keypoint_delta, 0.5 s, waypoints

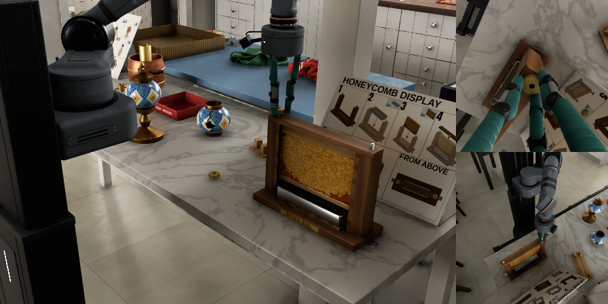R 131 433 1214, 0 100 -1, -48 1 88, 28. Base. Camera 1424, 0 42 91, 100 -1 0

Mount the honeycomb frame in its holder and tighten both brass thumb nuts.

R499500499460501511544500493 B500500500
